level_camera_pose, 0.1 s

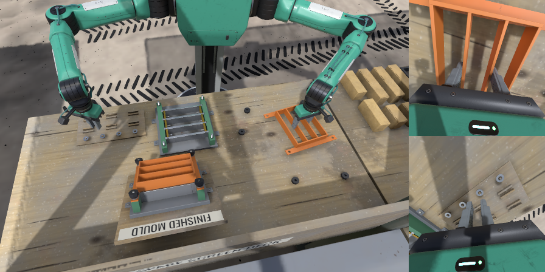R -427 837 581, 0 100 0, -96 0 28, 16. L 440 903 646, 0 100 0, -94 0 -33, 55. Base. Camera 953, 1 84 54, 100 -1 0
R393709395500600500404500528016 L610726411500600500406500467055 B500500500

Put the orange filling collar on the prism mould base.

L600721412500600500410500457045
